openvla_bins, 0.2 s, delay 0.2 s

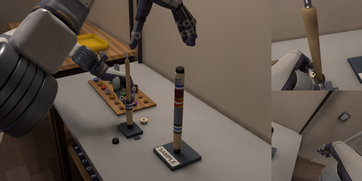R 53 -107 660, 3 90 44, 98 -11 16, 96, tips 15 -12 123, 21 106 124, 4 106 125, -13 107 122, -28 104 102. L -28 33 1165, 33 94 3, -79 29 -54, 12, tips 15 -28 124, 15 -65 125, 7 -45 63, -11 -42 56, -22 -42 51. Base. Camera 1424, -3 -90 -44

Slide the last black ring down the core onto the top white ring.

128 128 128 128 128 128 255 128 128 128 128 128 128 128 128 128 128 128 128 128 128 128 125 126 132 128 128 128 27 127 138 130 127 119 130 128 128 128 128 129 128 128 128 128 128 128 128
